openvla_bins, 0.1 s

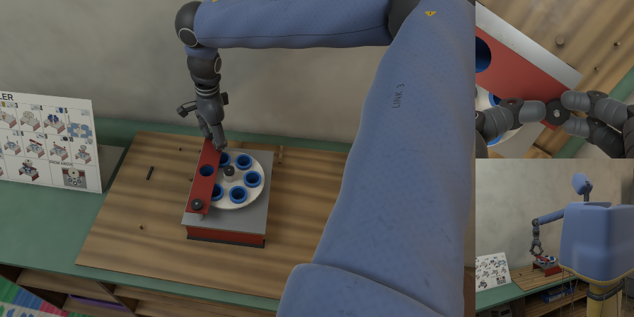R -68 -56 977, 3 62 79, -38 -72 58, 16, tips 0 -21 158, 15 16 159, -15 19 159. Camera 907, -4 -61 -79

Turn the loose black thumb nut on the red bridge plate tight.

128 128 128 128 128 128 1 128 128 128 128 129 129 128 128 127
